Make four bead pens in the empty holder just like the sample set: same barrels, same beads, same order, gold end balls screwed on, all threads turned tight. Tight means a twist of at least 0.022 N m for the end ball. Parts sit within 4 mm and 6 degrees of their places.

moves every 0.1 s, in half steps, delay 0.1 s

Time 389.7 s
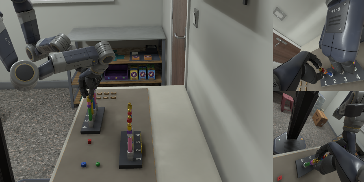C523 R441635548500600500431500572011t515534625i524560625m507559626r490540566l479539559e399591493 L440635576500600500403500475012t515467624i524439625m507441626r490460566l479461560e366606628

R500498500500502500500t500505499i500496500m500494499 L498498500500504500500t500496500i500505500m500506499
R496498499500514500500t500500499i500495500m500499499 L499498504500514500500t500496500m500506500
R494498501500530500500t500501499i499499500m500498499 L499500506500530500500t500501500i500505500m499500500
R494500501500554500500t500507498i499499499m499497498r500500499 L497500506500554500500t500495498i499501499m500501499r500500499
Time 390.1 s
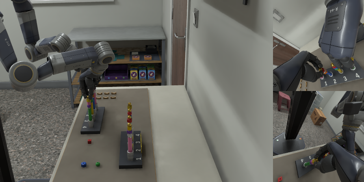C523 R441635548499600500439499579008t515534624i524557626m507557625r490540566l479539559e395593492 L441635576500600500401500486007t515466625i524443626m507445626r490460566l479461560e362607627

R496500499498574500500t501513496i499498498m499495498r500500497l500500497e427538497 L496500501500574500500t501489496i499503498m500502497r500500497l500500498
R498498500498584500500t501513496i499496498m499495498l501500497 L498500502500582500500t502484495i498504498m500506497
R498498502500586498500t501513496i499495498m500494498r500500497 L500500502500586498500i499506498r500500497l501500497
R500500502500588498500t501514496i499494498m500493497r500500497l501501498 L500498502498590498500t501487496r500500497
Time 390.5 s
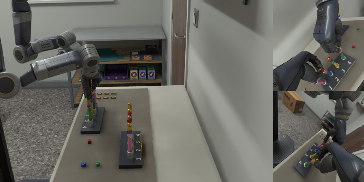C523 R441635548500600500496500600005t515537624i524558625m506556625r490540563l479539557e377602495 L440635576499600501411499545005t516463624i524442625m506445624r490460563l479461557e353607623

R500500502500590500500l500500498 L500498502498592500500i498508497l501499497
R498500502498592500500r500500497l500500498 L500500502500592500500i498508497r500500497
R498500502498592500500r500500497l500500498 L498500502500592500500r500500497l500500498
R498500502498590500500l500501498 L496500501500592500500l500500498
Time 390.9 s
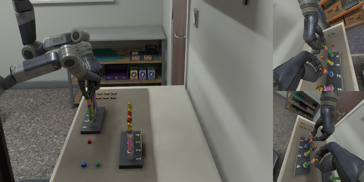C523 R441635548500600500562500579005t515537624i524557625m506556625r490540560l479540554e356607513 L441635576500600501461500592004t516463624i524442625m506446624r491460560l479460554e366606631

R498500502498590500500 L498500502500594500500r500499497l500500498
R496500501498592500500r500501498l500501498e442488558 L498498500500594502500
R496500501500590500500 L498500500500592502500
R498500502500586500500e485494524 L498500500500588500500m499504498r499499498l500499499
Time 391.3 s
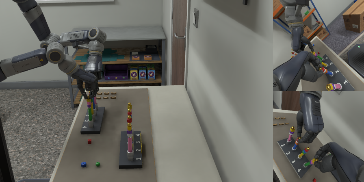C523 R441635548500600501598500520005t515537624i524557625m506556625r490541557l478541552e343605526 L441635577500600500530500595004t516463624i524442625m506446624r491459558l479460553e388598639

R498500502498580500500r499501499l500501499 L496498499500582500500
R498500500498574500500e526504501 L496498499500574500500
R496502499498570500500 L498498500500568500500
R494502499498566502500r500502499 L498500500500566500500t500489496m501502499r500498499l500499499
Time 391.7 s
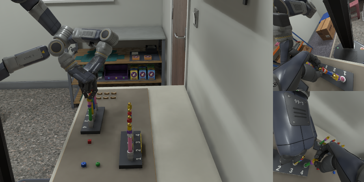C523 R441635548500600500593500463005t515537624i524557625m506556625r490541557l478542551e345605529 L441635576500600500578500563004t516463624i524442625m505446624r490458556l479459552e404589636

R496500501500550500500 L498498502500552500500t500491497i499506498m501501500
R497498504500524500500 L498498502500524500500t500492497
R498500502t500509497i499496499m500494498 Lt500491497
R498500500500500500500
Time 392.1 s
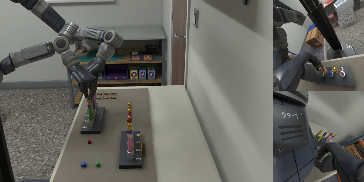C523 R441635549500600500582500443005t515537624i524557625m506556625r490543556l478542551e346602540 L441635577500600500590500543004t516463624i524442625m506446624r490457555l478458551e409585633

hold
Lt500490497
Li498507498
R496500499 Lm500502499
L496498499i498507497
